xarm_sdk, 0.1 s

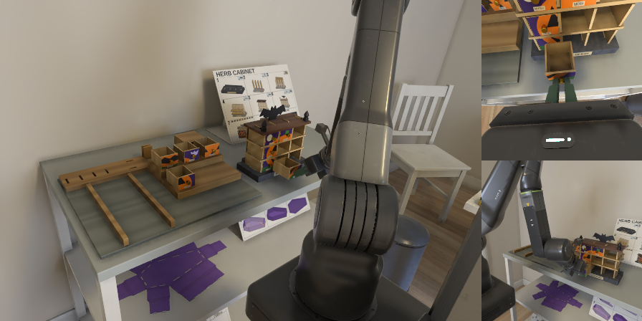R 402 -285 60, 71 -1 -71, -1 -100 0, 10. Base. Camera -162 448 547, 68 -58 -45, -62 -78 7
arm.set_servo_cartesian([401.6, -284.8, 60.3, -179.7, -44.9, -0.9])
arm.set_gripper_position(79)
base.move(0.0, 0.0, 0.0)

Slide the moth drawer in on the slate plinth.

arm.set_servo_cartesian([402.7, -339.1, 55.6, -179.9, -44.9, -0.8])
arm.set_gripper_position(1)
base.move(-0.1, -0.2, 0.0)
